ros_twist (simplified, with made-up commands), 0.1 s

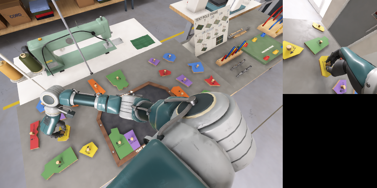R 490 129 66, 0 0 -100, -23 97 0, 3, tips 14 37 124, 24 58 126, 6 52 124, -10 40 60, -21 40 54. Base. Head -44 59. Camera 103 -48 697, 36 -36 -86, -70 -72 0

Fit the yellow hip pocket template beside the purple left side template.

twist: {linear: {x: -0.098, y: -0.136, z: 0.045}, angular: {x: 0.00, y: -0.01, z: -0.55}}
gripper: {position: 0.000}
thumb: {thumb_x: 0.005, thumb_y: 0.014, thumb_z: 0.003}
index: {index_x: -0.003, index_y: -0.010, index_z: 0.000}
middle: {middle_x: 0.000, middle_y: 0.000, middle_z: 0.000}
ring: {ring_x: 0.000, ring_y: 0.000, ring_z: 0.000}
little: {little_x: -0.003, little_y: 0.009, little_z: -0.013}
cmd_vel: {linear: {x: 0.000, y: 0.000}, angular: {z: 0.00}}
head: {pan: 0.00, tilt: 0.00}
